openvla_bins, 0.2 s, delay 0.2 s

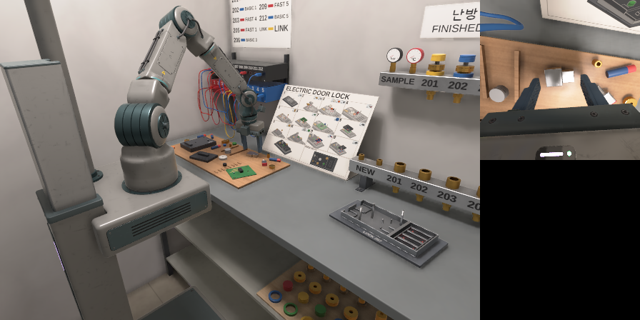R 53 -52 1272, 13 86 49, 80 20 -56, 65. Base. Camera 511, -5 -92 -40

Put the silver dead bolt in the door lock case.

128 131 130 128 128 128 150 128 128 128
